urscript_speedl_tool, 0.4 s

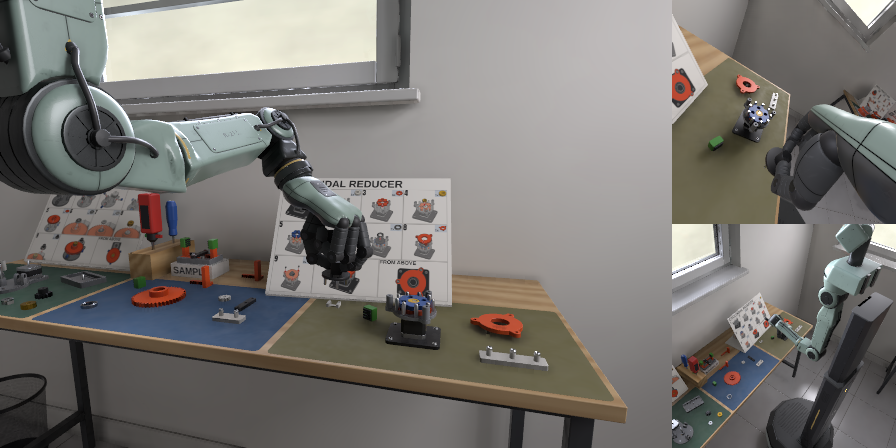R -2 190 636, -1 100 0, 87 1 -50, 6, tips 22 39 128, 24 72 131, 8 54 76, -14 52 68. Base. Camera 1096, 0 17 99, 100 1 0

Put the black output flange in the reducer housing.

speedl(in_tool([0.124, 0.175, -0.002, 0.01, 0.00, -0.02]), a=5)
rq_move(255)
set_thumb([0.000, 0.000, 0.000])
set_index([0.000, 0.000, 0.000])
set_middle([0.000, 0.000, 0.000])
set_ring([0.000, 0.000, 0.000])
set_base([0.000, 0.000, 0.000])
